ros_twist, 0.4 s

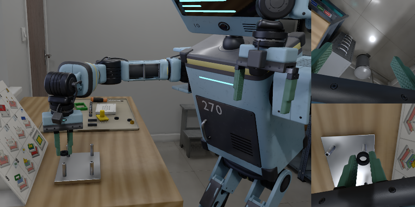R 617 -180 106, 0 0 -100, 97 -26 0, 23. L 331 276 338, 0 0 -100, 0 100 0, 110. Base. Camera 898 631 491, -59 -76 -26, -80 60 5

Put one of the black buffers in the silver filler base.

right_twist: {linear: {x: 0.001, y: -0.005, z: -0.012}, angular: {x: 0.00, y: 0.00, z: 0.00}}
right_gripper: {position: 0.017}
left_twist: {linear: {x: 0.000, y: 0.000, z: 0.000}, angular: {x: 0.00, y: 0.00, z: 0.00}}
left_gripper: {position: 0.110}
cmd_vel: {linear: {x: 0.000, y: 0.000}, angular: {z: 0.000}}
